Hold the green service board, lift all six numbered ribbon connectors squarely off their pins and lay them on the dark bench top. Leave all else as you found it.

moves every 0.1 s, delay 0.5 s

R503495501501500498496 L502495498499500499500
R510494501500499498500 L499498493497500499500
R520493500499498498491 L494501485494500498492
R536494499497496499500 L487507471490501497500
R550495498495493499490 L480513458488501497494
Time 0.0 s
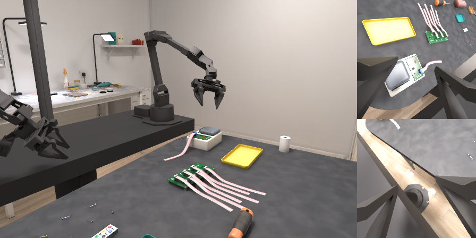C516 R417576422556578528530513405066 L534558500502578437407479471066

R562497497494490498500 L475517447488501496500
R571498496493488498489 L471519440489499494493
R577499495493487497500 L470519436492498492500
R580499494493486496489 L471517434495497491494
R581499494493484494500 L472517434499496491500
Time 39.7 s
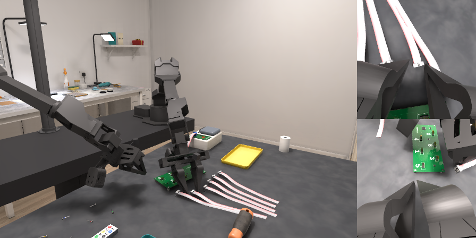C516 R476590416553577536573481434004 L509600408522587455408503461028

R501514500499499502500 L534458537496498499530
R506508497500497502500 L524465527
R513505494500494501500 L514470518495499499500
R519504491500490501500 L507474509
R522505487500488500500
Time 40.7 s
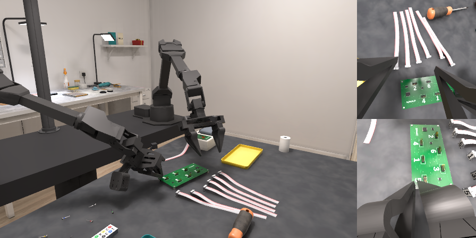C516 R489596422549578540577482439004 L523579428523586455408503460066

R504452490500501495500
R496436491
R489423490500500496500
R486420487 L502479497496500498500
R485425484500500496540
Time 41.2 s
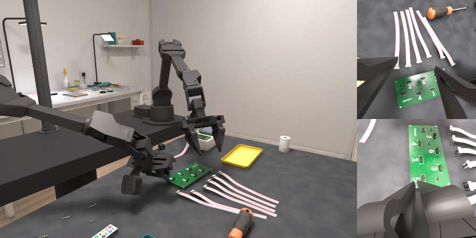C516 R494596420546577544583481447004 L523579428522586455408503460066

R488438486500500496540
R492450489500500496540
R496462494500500496522
hold
hold
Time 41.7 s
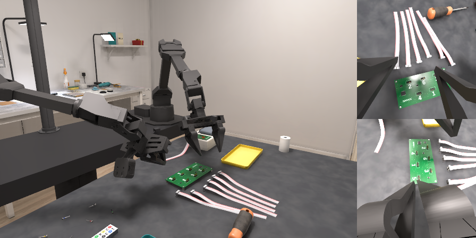C516 R490580415546577544582481447007 L523579428523586455408503460066

hold
hold
hold
hold
hold
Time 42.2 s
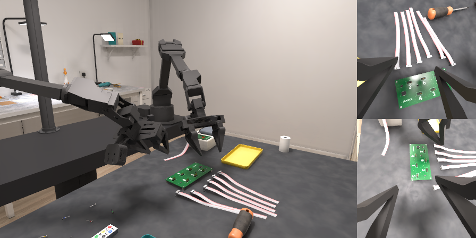C516 R487572412546577544582481447066 L524579428523586455408504460066

hold
hold
hold
hold
hold
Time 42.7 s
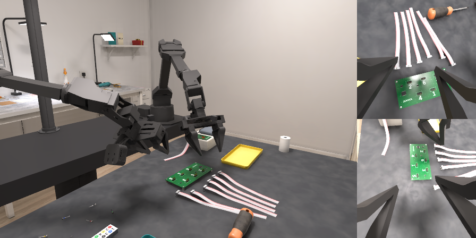C516 R487572412546577544582481447066 L524579428523586455408504460066

hold
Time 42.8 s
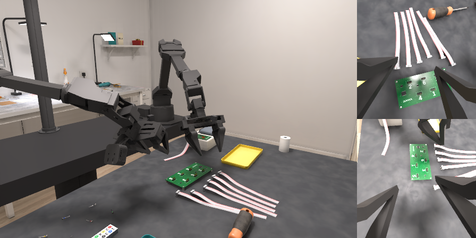C516 R487572412546577544582481447066 L524579428523586455408504460066

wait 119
L501481496
done
